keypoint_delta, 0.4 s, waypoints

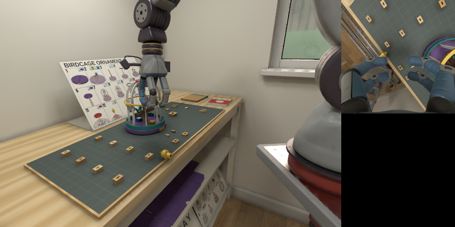R -57 164 535, -3 99 -14, -40 11 91, 40, tips 19 -28 130, 18 28 130, -18 28 130, -18 -28 131. Base. Camera 1105, -1 33 95, 100 2 0

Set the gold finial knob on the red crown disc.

R533560448422494511507498505t500500500i500500500m500500500r500500500 B500500500
